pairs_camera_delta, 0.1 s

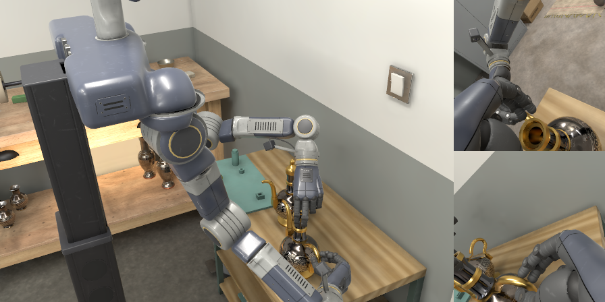R 243 284 1186, -34 -20 92, 93 -23 30, 11, tips 15 34 124, 24 59 125, 6 61 125, -10 40 64, -21 39 58. L 201 174 1236, 5 87 50, 10 -50 86, 52, tips 15 -13 124, 24 -80 125, 6 -80 125, -10 -40 66, -22 -39 59. Base. Camera 969, -6 -87 -49

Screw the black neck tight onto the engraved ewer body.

R: position x=+0 y=+0 z=+0 grip=-2 thumb thumb_x=+0 thumb_y=+1 thumb_z=+0 index index_x=+0 index_y=-1 index_z=+0 middle middle_x=+0 middle_y=+0 middle_z=+0 ring ring_x=+0 ring_y=+0 ring_z=+0 little little_x=+0 little_y=+1 little_z=-1 | L: position x=+0 y=+0 z=+0 rotation rx=-1.5 ry=-21.6 rz=-12.6 grip=-1 thumb thumb_x=+0 thumb_y=+0 thumb_z=+0 index index_x=+0 index_y=+0 index_z=+0 middle middle_x=+0 middle_y=+0 middle_z=+0 ring ring_x=+0 ring_y=+0 ring_z=+0 little little_x=+1 little_y=+0 little_z=+0 | base forward=+0 left=+0 turn_left=+0.0
